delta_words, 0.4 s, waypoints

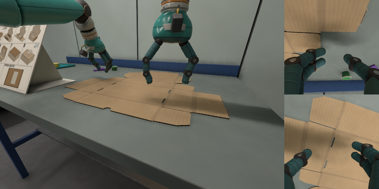R 68 78 311, -2 100 0, -100 -2 7, 79, tips 0 -49 145, 12 48 147, -12 48 147. L -190 96 586, 10 89 44, -93 -7 37, 35, tips 0 33 146, 12 -20 147, -12 -20 147. Base. Head 4 22. Camera 151, 0 38 93, 100 0 0

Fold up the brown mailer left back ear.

R right 0 open 1t500500500i500501500m500501500 L left 2 down 2 tipaway 0 close 18t500490499i500506499m500506499 B500500500 E500499
